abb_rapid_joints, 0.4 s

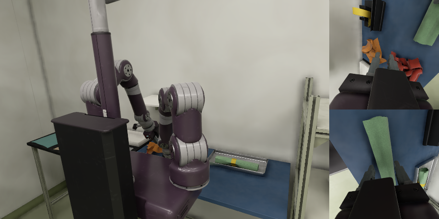R joints -45 2 88 64 -67 19 18, 377 35 868, 42 0 -91, 91 -1 42, 57. L joints 1 -1 54 107 -1 -15 -89, 458 195 975, 57 0 -82, -82 -1 -57, 26. Torso joints 751. Base. Camera -503 -461 1480, 82 51 -27, 51 -86 -6
T_ROB_R: MoveAbsJ [-45.1,1.9,88.0,64.0,-66.6,19.0,18.2], vmax, fine, tool0;
T_ROB_R: g_MoveTo 57.2;
T_ROB_L: MoveAbsJ [1.0,-0.9,53.8,107.0,-1.4,-14.5,-89.0], vmax, fine, tool0;
T_ROB_L: g_MoveTo 25.9;
Set_torso [751.3];
Set_base [0.0,0.0,0.0];

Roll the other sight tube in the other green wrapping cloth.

T_ROB_R: MoveAbsJ [-44.8,1.6,88.2,64.0,-66.9,18.9,18.2], vmax, fine, tool0;
T_ROB_L: MoveAbsJ [0.9,-1.0,53.8,107.0,-1.2,-14.6,-89.1], vmax, fine, tool0;
Set_base [0.0,0.1,0.0];
